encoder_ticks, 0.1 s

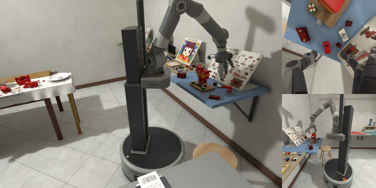R joints 39 22 59 120 -49 48 -34, 553 85 930, 22 -1 -98, 44 89 9, 73, tips 0 -49 175, 30 125 157, 0 47 178, -30 124 157. Torso joints 685. Base. Camera 209 -1232 1427, -19 87 -45, 98 18 -7
2495,2304,2716,3411,1492,2594,1659,73,0,-49,175,30,125,157,0,47,178,-30,124,157,685,0,0,2048

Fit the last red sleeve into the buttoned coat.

2405,2341,2622,3417,1312,2523,1738,73,0,-50,175,30,125,157,0,47,178,-30,124,157,685,0,0,2048
